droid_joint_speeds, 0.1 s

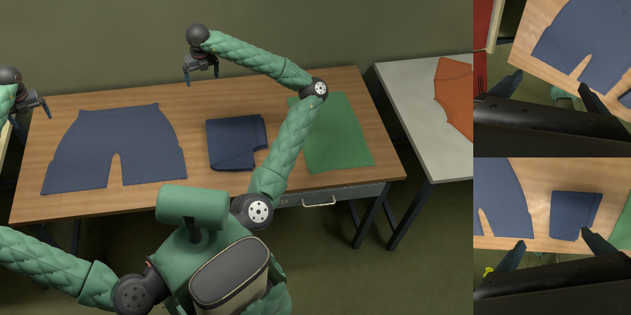R joints 127 67 -91 109 -64 116 -118, 599 -419 504, 0 0 -100, -24 -97 0, 110. L joints 120 37 -94 82 -67 106 -146, 819 201 503, -1 0 -100, -24 -97 0, 110. Torso joints 457. Base. Camera -493 248 1656, 48 -36 -80, -62 -78 -2

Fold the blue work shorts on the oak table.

[0.00, 0.00, 0.00, 0.00, 0.00, 0.00, 0.00, 0.00, 0.00, 0.00, 0.00, 0.00, 0.00, 0.00, 0.00, 0.00, 0.000, 0.112, 0.034, 0.18]
